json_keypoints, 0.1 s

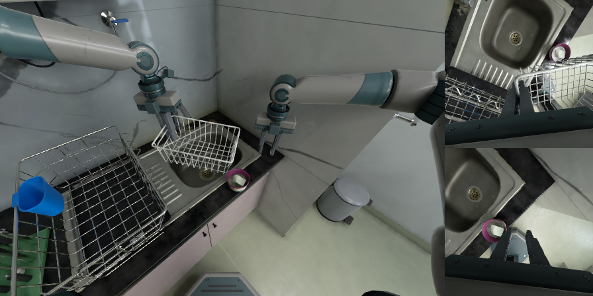R 586 -181 1048, -2 0 -100, -24 -97 0, 36. L 571 182 1136, -6 -9 -99, -23 -97 10, 5. Base. Head 0 46. Camera 138 -1 1530, 69 0 -72, 0 -100 0
{"right": {"points": [587.6, -181.7, 1168.5, 592.1, -154.3, 1048.4, 579.0, -208.5, 1048.5]}, "left": {"points": [578.6, 192.2, 1255.4, 568.6, 169.4, 1137.3, 574.3, 194.0, 1134.8]}, "base": [0.0, 0.0, 0.000], "head": [-0.001, 0.801]}

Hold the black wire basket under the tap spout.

{"right": {"points": [607.2, -184.9, 1219.0, 609.2, -147.6, 1101.7, 603.8, -202.8, 1097.2]}, "left": {"points": [616.2, 187.5, 1209.8, 608.4, 160.6, 1092.7, 608.9, 180.4, 1089.8]}, "base": [-0.1, 0.1, 0.000], "head": [-0.003, 0.801]}
